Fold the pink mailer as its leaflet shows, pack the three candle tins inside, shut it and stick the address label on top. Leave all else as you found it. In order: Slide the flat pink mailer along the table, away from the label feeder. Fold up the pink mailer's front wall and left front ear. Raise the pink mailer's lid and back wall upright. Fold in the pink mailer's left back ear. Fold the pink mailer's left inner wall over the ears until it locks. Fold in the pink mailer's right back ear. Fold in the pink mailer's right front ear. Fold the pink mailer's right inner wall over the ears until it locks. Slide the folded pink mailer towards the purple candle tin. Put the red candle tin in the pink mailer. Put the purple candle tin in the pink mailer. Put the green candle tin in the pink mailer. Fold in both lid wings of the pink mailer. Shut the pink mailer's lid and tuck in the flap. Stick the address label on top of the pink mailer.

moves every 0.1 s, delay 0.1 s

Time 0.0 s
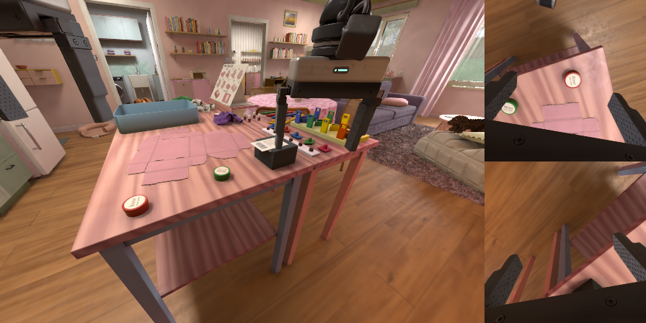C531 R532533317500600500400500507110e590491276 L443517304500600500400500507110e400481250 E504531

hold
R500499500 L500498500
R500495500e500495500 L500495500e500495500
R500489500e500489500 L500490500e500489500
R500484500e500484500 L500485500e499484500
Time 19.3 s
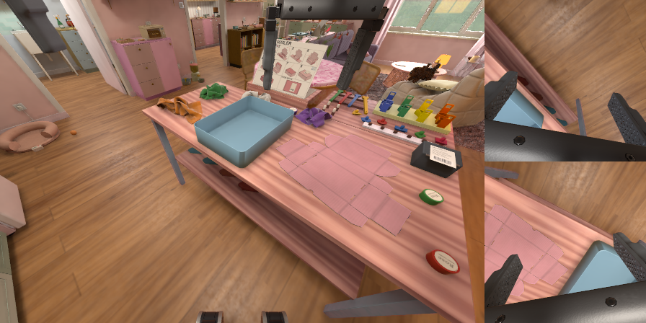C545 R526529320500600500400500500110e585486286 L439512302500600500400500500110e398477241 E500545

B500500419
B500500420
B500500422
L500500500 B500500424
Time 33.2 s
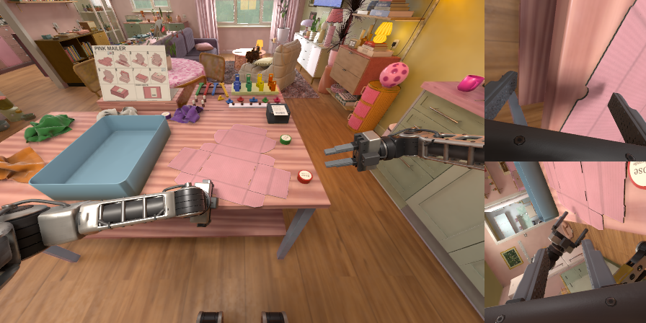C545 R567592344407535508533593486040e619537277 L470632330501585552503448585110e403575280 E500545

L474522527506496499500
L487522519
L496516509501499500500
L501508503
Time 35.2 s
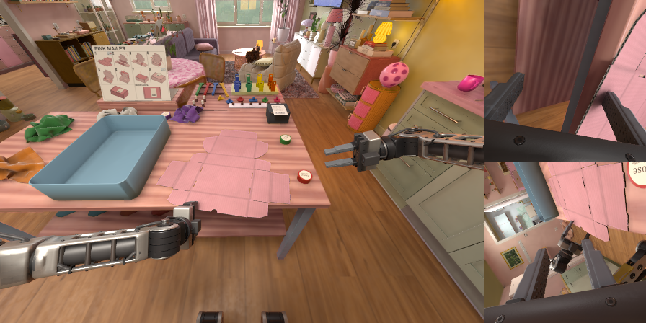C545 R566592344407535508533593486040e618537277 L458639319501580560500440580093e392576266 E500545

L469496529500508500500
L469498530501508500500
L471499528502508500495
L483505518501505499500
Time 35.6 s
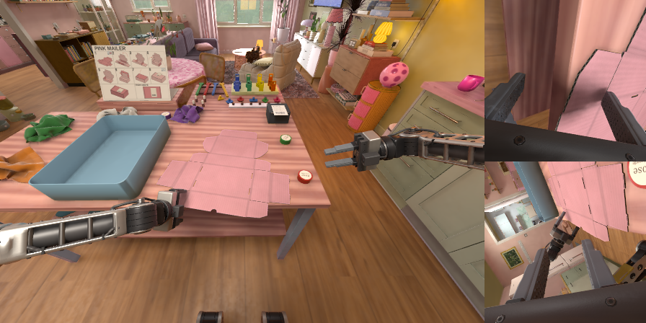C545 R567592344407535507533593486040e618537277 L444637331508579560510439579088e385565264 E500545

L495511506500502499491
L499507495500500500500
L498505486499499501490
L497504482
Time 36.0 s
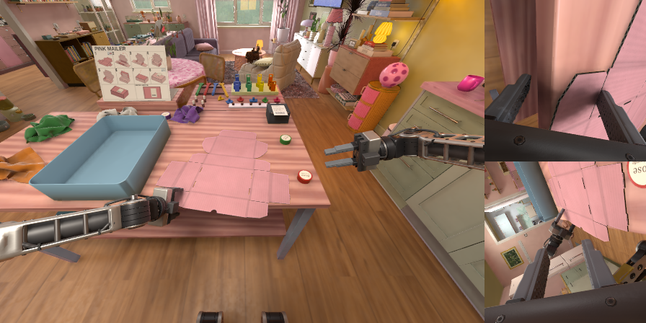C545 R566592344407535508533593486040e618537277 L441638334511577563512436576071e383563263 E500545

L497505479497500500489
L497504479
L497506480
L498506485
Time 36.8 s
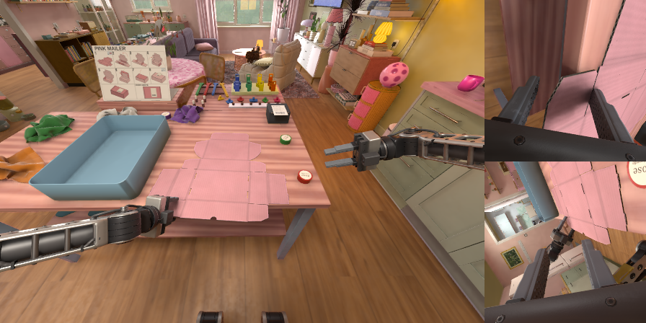C545 R566592344407535507533593486040e618537277 L440637326511577563512437576061e380561257 E500545

L498494500497491501486
L498497501498493500500
L500501502498497500497
L500500502493499501500
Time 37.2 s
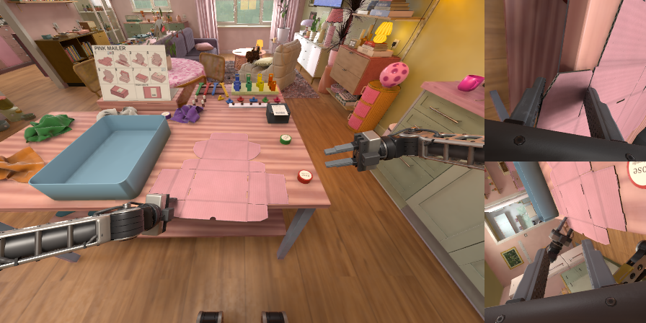C545 R567592344407535507533593486040e618537277 L440635326505579561506438579046e381562258 E500545

L500499500486499501500
L500498499484499501500
L500497498484500501496
L500496498483500501500e504491517
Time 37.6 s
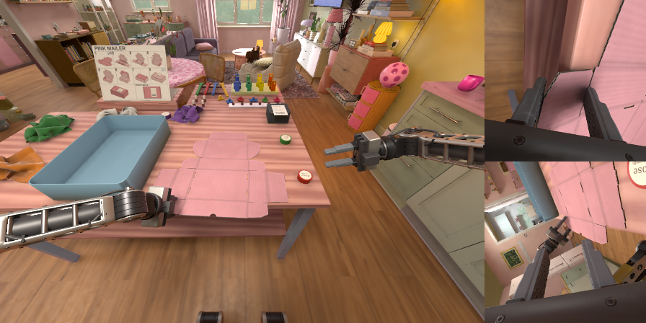C545 R567592344407535508533593486040e618537277 L440634327503589546506454588044e382560263 E500545

L500496498482500501490
L500494498483500501500
L500495498483500502490
L500490502483500502490
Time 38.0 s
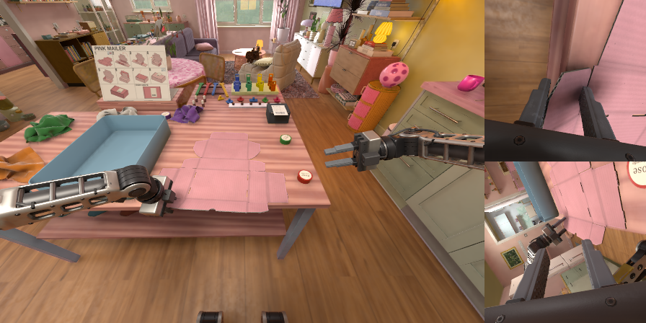C545 R566592344407535508533593486040e618537277 L440630326502597524506475597031e384557269 E500545

L501491504483500501490
L502489508488500500490
L502493510492500501490
L501495513494500501490
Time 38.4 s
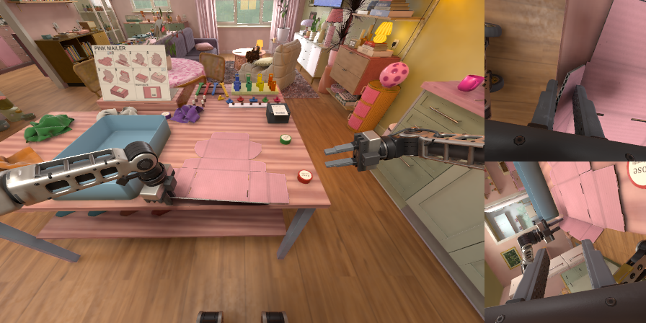C545 R567592344407535508534593486040e618537277 L440625329501600505506495600013e388555277 E500545

L501498513495500500494
L500499508497500500494
L500500503
hold
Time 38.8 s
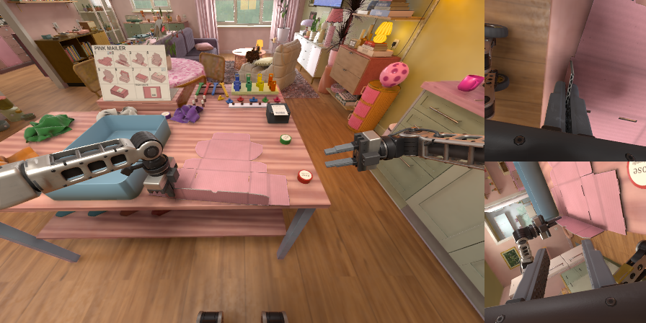C545 R567592344407535508533593486040e618537277 L440624333501600500507500600003e392556281 E500545

hold
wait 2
L500501500500500500497
hold
hold
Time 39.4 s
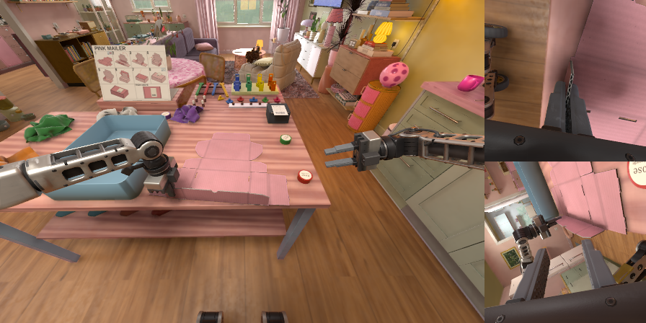C545 R567592344407535508533593486040e618537277 L440624333500600500507500600003e392556281 E500545

L500500500499500500506
hold
hold
L500501499499500500490
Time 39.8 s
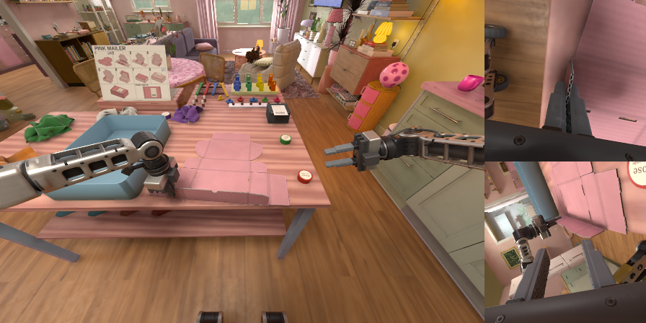C545 R567592344407535507533593486040e618537277 L440624333500600500507500600002e392556281 E500545

hold
hold
hold
hold
L500493483499500497500
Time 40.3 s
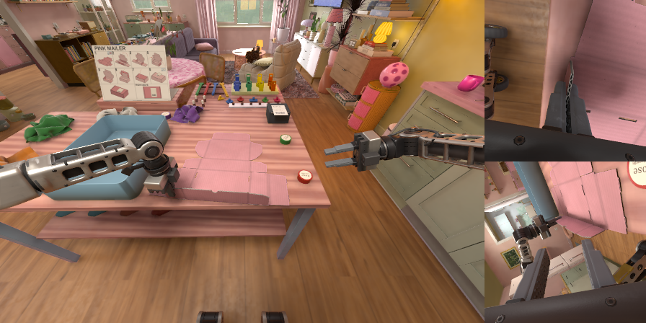C545 R567592344407535507533593486040e618537277 L440624333500600500507500600002e392556281 E500545

L501485465498501494500
L504483458498502491500
R498501500 L508485457497502487500
R486507501 L509486458496502485500
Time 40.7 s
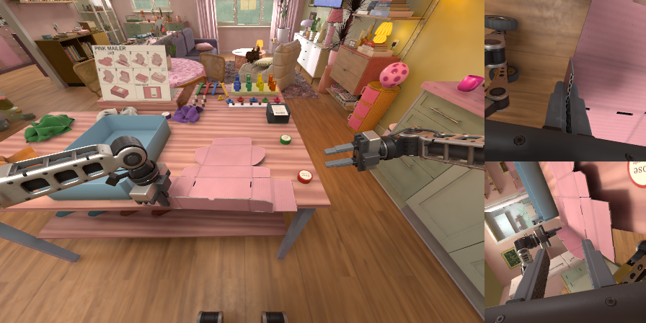C545 R567592344407535508533593486040e618537277 L442619319510599499508500600002e385553273 E500545

R474511502 L508487457496502485500
R469513503 L508487457497503485500
R470512503 L508487460497503486500
R482508501 L506491476498501492500
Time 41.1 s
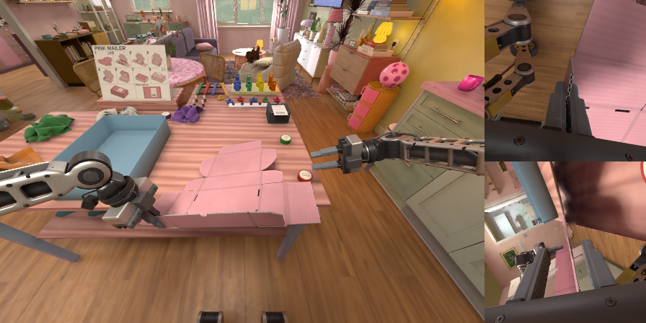C545 R555596345406535507533593486040e616539280 L445613300532595494513502599002e376547257 E500545

hold
hold
L500501500499500499500
hold
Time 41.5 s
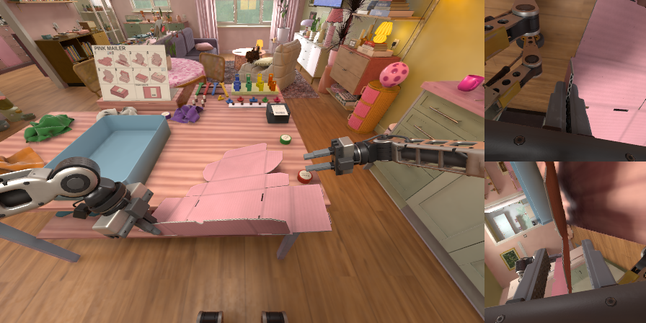C545 R552598345407535507533593486040e615540281 L446611296536593493513502599002e374545252 E500545

R500500500
R498500501
R487502508499498500500
R476504516497497500500
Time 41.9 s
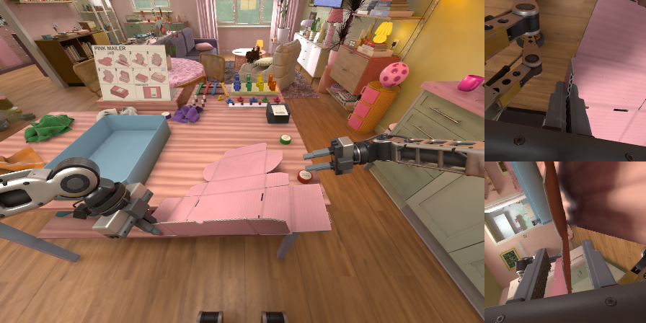C545 R552598346407535507534593486040e615540281 L446611296536593493513502599002e374545252 E500545

R471504520496496499500
R471504518496497499496
R470507511
R469511504499500500491e483504513
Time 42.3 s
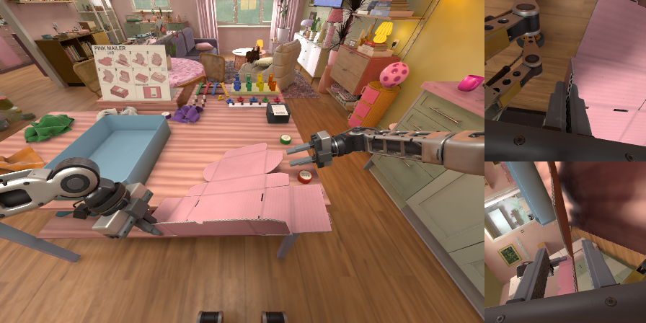C545 R539600353407536500535592482036e605543291 L446611296536593493513503599002e374545252 E500545

R468512500500500500500e485504511
R468512500501500500495
R468513500500500500500 L500500500
R470512500
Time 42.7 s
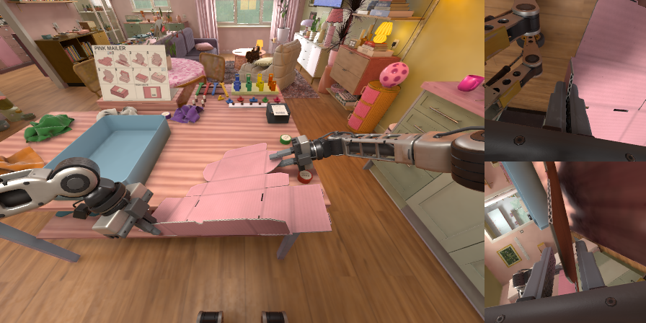C545 R525605354407536500535592482026e598546296 L446611296536593493513503599002e374545252 E500545

R482507500
R495502500
hold
R500499500500500500474
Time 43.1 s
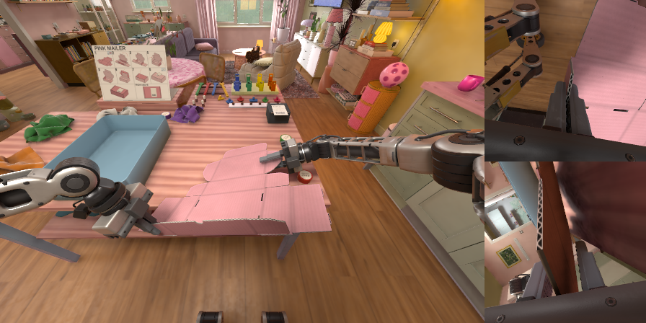C545 R518608354407536500535592482026e593549298 L446611296536593493513503599002e374545252 E500545

R500500500
hold
hold
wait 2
R497502506508498504500 L499506506500501505500
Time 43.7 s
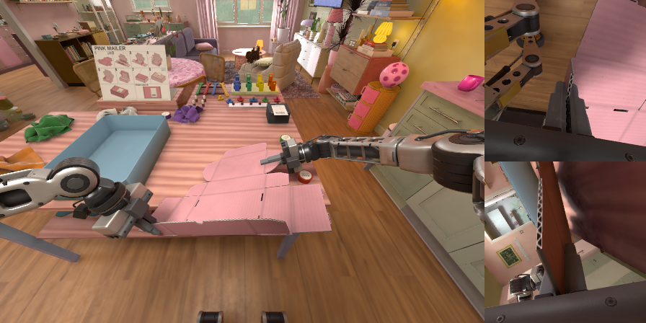C545 R518608354407535500535592482002e594549298 L446611296536593493513503599002e374545252 E500545

R493503512517496508500 L499511512501502510500
R492504514520495510500 L498513514501503513500e510511525
R491501513519495509500 L498512513501502513500e511509525
R490491510519494507500 L500512509501499510500
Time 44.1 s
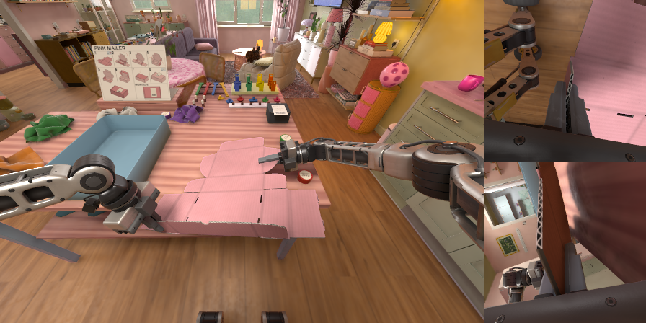C545 R516609358403526501526597502002e588556299 L446615300524597493516503599002e377548259 E500545

R488482508520492505500 L503511505501495507500
R487477507520491504500 L505510503502494506500
R488476506520491503500 L505510505502494506500
R491476505520492503500 L504510511502495505500
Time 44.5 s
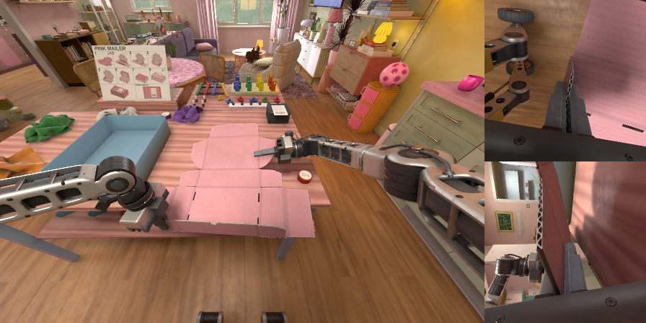C545 R512603362402518498516593533002e579559301 L447620303512599496510503599002e381552266 E500545

R494477504520494504500 L503510517502496505500
R496478503520494504500 L504510519502496505500
R497478502520495503500 L504510520502496504500
R498480497519496502500 L502508518501497503500
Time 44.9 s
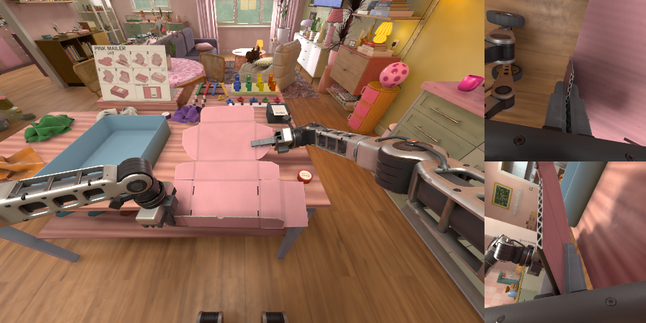C545 R509593365401514493507579561002e576557303 L448625309505600500503500600002e385556272 E500545

R499482492518497502500 L502506516500498503500
R500483490517497502500e520488497 L502506516499498503500
R500484491515497502500 L502506514501498502500
R499490494509497501500 L500505505514498502500
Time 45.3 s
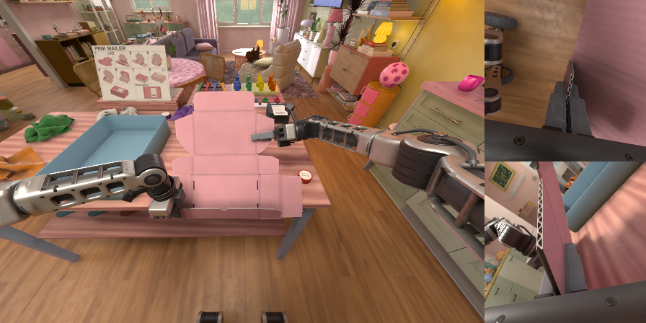C545 R509584362401512492501558581002e583552302 L449628317501600500500500600002e390559277 E500545

L499503495526499502500
L499502491531500502500
L500503492531500502500
L499504494530500501500
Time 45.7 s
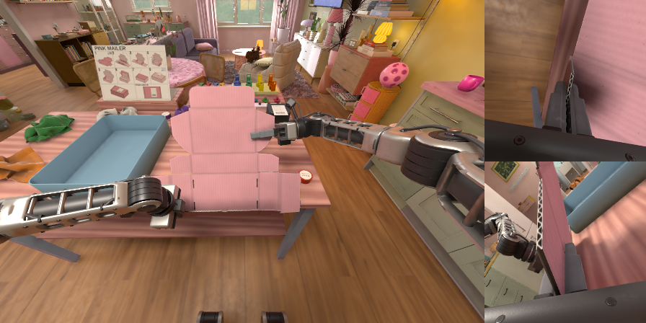C545 R508582361401512491498552586002e585551302 L449630316499594534498466594002e386561270 E500545

L499504495529500501500
L500501497525506507500
L501496501518516518500e504508499
L502493506511523526500e503499509
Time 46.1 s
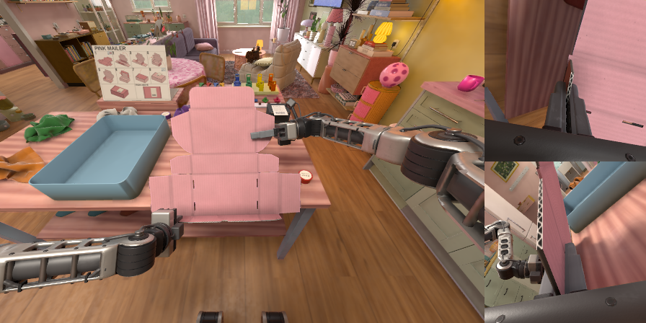C545 R508582361401512491498552585002e585551302 L450631314499571570503430571002e384567260 E500545

L503491508504525530500
L506491508501525531500
L508491508500525531500
L509493506499526532500
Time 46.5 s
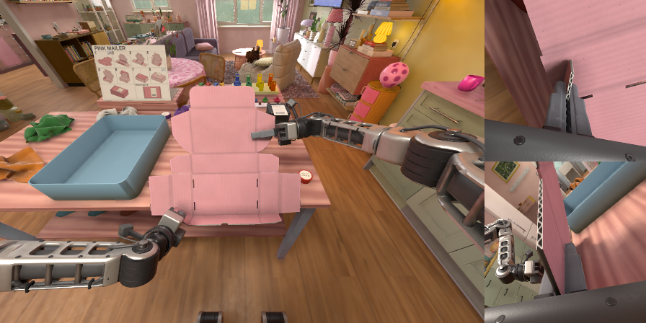C545 R508582361401512491498552586002e585551302 L451627316498563578556436553002e386566265 E500545

L510494505499526532500
L512496504500525531500
L512497503500525531500e513495522
L512498501499526532500e514493524
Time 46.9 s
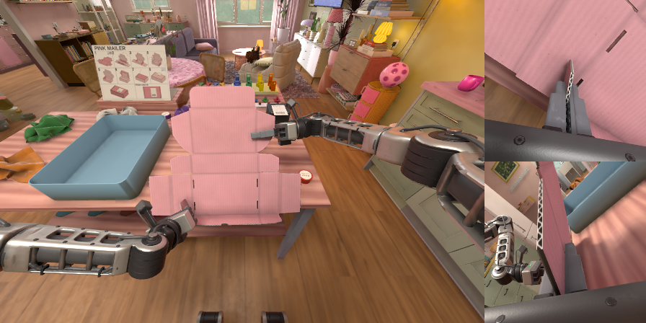C545 R508582361401512491498552585002e585551302 L456625319498563578594474523002e390565273 E500545

L513500500499526532500
L513502499500525531500
R501499500501500500500 L512503498500525531500
L511505496499526532500
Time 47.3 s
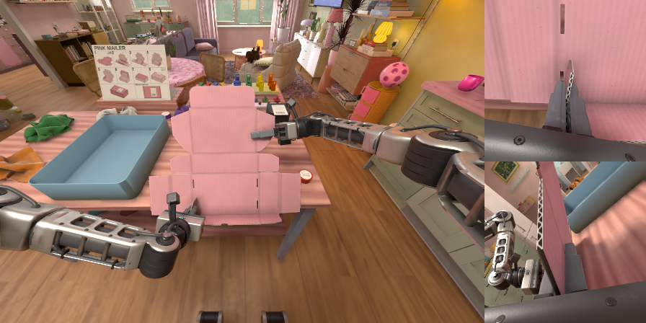C545 R508581361401512491498552585002e585551302 L462624319499562578597521485002e396562283 E500545

L511506495499526532500
L509508494499525532500e518498515
L508509493499525532500e513505507
L505507494498519524500e506506501
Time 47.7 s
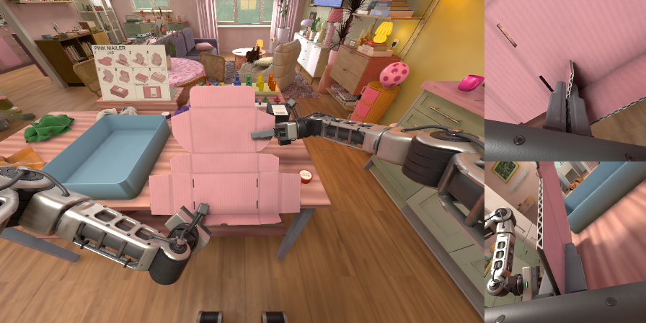C545 R508582361401511491498552586002e586551301 L467627317499562579563562453002e405561291 E500545

L502504496498509512500e501504499
hold
hold
R499499500
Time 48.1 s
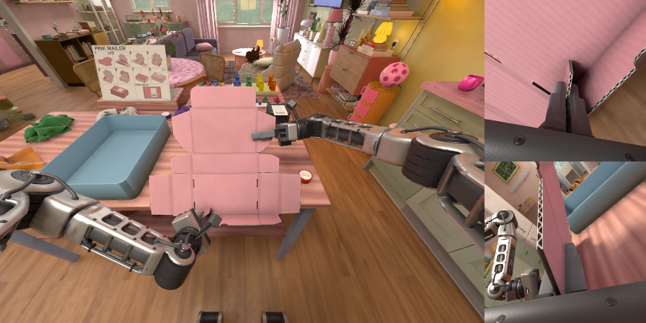C545 R509582361401511491498552586002e586551301 L468628316499562579543572445002e406564290 E500545

L499499500499497496500
L495496503499486482500
L492493505500477471500
L489492505501473466500
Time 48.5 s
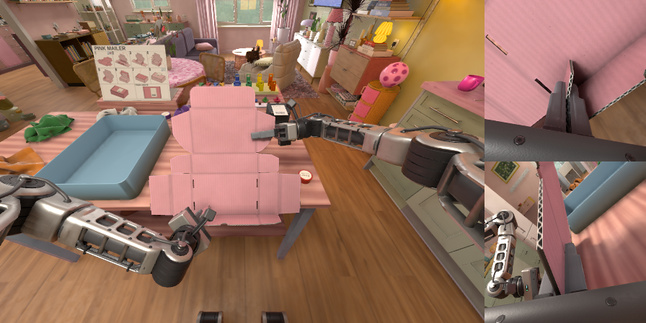C545 R508582361401511491498552586002e586551301 L467627317499562578562562452002e403564288 E500545

L488493504503472464500
L486495502505472464500
L486497498511475464516
L485500493520478464500e491518472
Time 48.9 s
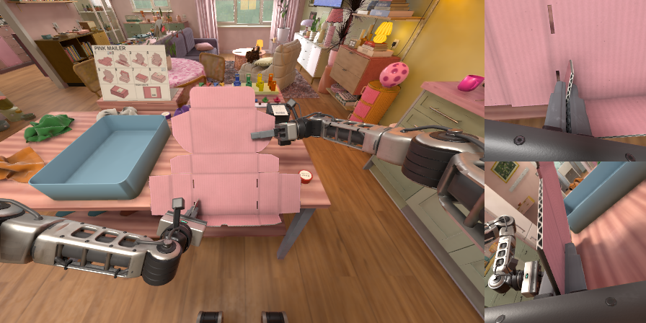C545 R508582361401512491499551586002e586551301 L461624318499557582597519488002e395568278 E500545

L489497482511484472500
L495490470487494485500
L505489469482504493495
L517496477497511494500
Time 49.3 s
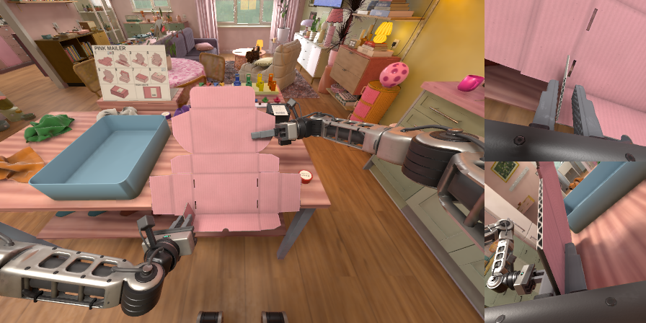C545 R509582361401512491498551586002e586551302 L458622309502556583599486507018e389570268 E500545

L522499496507511494497
L521494519506506497500
L518490535503501500490
L516491540502498502500e517500526
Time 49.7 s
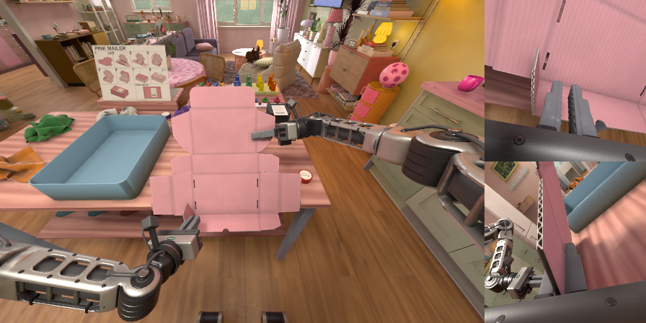C545 R508582361401512491498551586002e586551302 L467620311515551585598480494000e389569268 E500545

L515490540502497502500e520500527
L516486538502496502500
L516484536501496503500
L516485537501496503500
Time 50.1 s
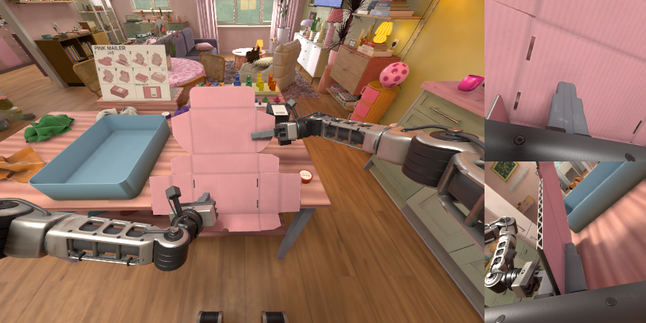C545 R508582361401512491498552586002e586551302 L474615328509549587599483499000e398570279 E500545

R500501502500500500500 L512491531501497502500
R500503505499500500500 L505501520
R499505505500500500500 L501507512499500500500
R499504503503500500500 L500507508498500500500
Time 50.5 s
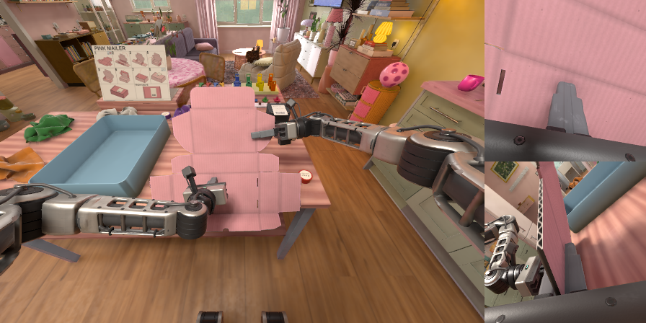C545 R509583362401512491498552585002e584551302 L478613340505549587599486502000e405569286 E500545

R500503500507500501500 L500506507496501500500
R500502498510500501500 L500507507495501500500
R499503496512500501500 L500509508495501500500
R499505494513500500500 L499511509494501500500
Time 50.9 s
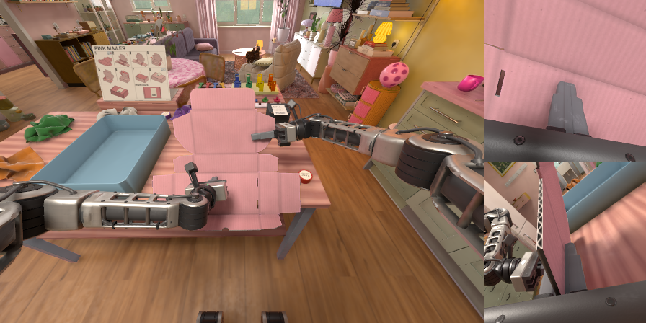C545 R509584362401513493499541591002e584552302 L478615343506554584599486502000e405568287 E500545

R498507492514499501500 L499512509493501500500
R499507492514499501500 L499512509493501500500
R499509492513499501500 L499512508494501500500
R499511493512499501500 L500513507493501500500
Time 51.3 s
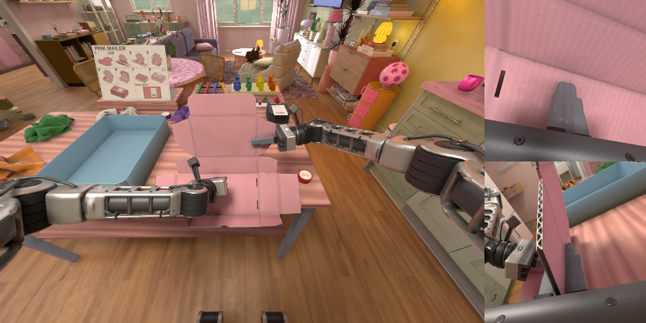C545 R509587360401514496499521598002e588554300 L478619346507563578599486502000e406567288 E500545

R499514493511499501500 L499514507492501500500
R498515493511500500500 L499515507492501500500
R498515493509500500500 L499515506493501500500
R499514495506499501500 L500513504494501500500
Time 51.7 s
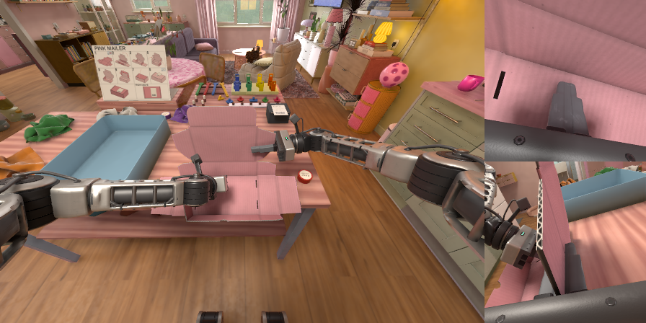C545 R509594357401515499499503600002e590558297 L478625348508571570599487502000e407566290 E500545

R499515497504499501500 L500513503494501500500
R499515497503499500500e495505500 L500514503493501500500
R498515499498499500500 L500511503495501500500
R498514502488499500500 L499507503
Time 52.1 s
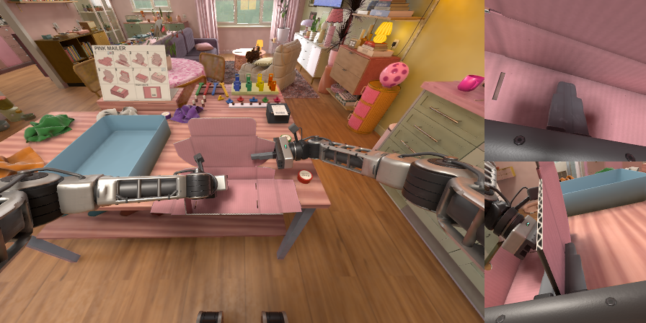C545 R509600356401514499499498600002e589561296 L478630350509578562599487502000e408565291 E500545

R498513502485499499500
hold
R498513497 L500504501499500500500
hold
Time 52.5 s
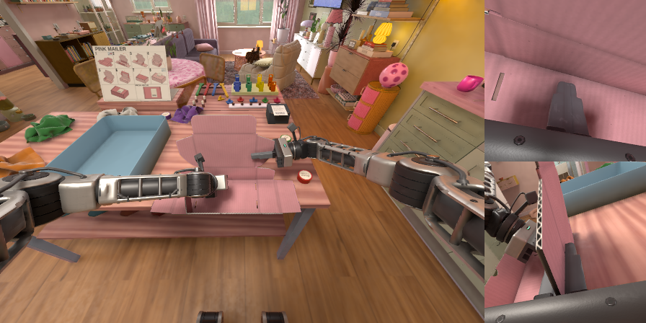C545 R509601358401513498499510600002e584562299 L478630350509578562599487502000e409565292 E500545

hold
hold
L493484502501502495500e485488496
L485464502503503491500
L474460502504503488500
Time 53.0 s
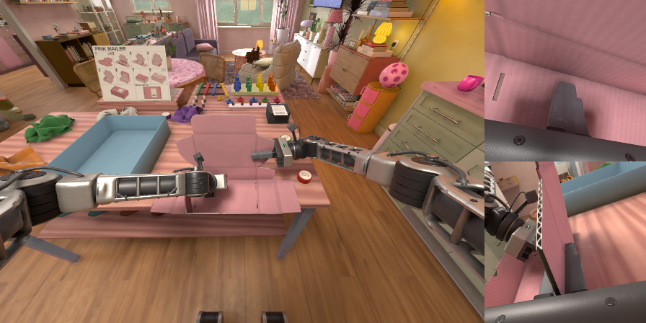C545 R509601358401513497499510599002e584562298 L477627350512578562599484501000e406563291 E500545

L466470500505504487500
L459481501506504486500
L455489501506503486500
L453494503505503486500
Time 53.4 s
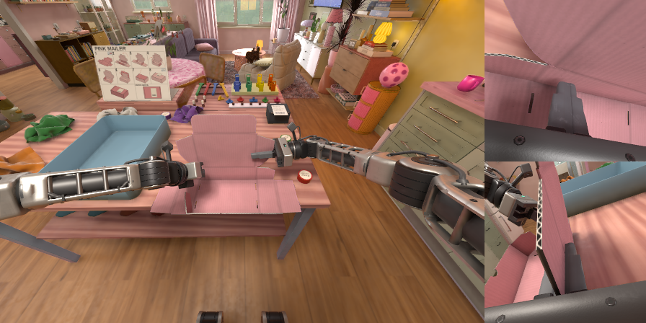C545 R509601358401513497499510599002e584562299 L463613350530569566594465494000e388554278 E500545

L455496507505503486500
L468499512502503487500
L481502516499503489500
L487501520499503491500
